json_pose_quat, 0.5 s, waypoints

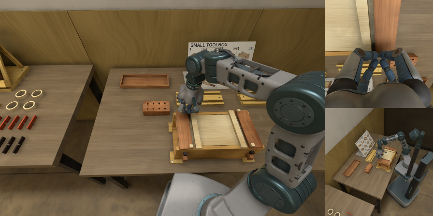R 424 232 985, -1 2 -100, 38 92 2, 13, tips 0 -15 156, 16 0 157, 0 17 156, -15 0 157. Base. Head 22 54. Camera 8 190 1546, 54 22 -81, 37 -93 0
{"arm": {"position": [0.424, 0.232, 0.985], "rotation": [0.005, -0.195, -0.981, -0.011], "gripper": 0.013, "thumb": [0.000, -0.015, 0.156], "index": [0.016, 0.000, 0.157], "middle": [0.000, 0.017, 0.156], "ring": [-0.015, 0.000, 0.157]}, "base": [0.000, 0.000, 0.000], "head": [0.383, 0.943]}

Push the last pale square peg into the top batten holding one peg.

{"arm": {"position": [0.424, 0.232, 0.973], "gripper": 0.000, "thumb": [0.000, -0.008, 0.153], "index": [0.003, 0.000, 0.150], "middle": [0.000, 0.006, 0.151], "ring": [-0.003, 0.000, 0.150]}}
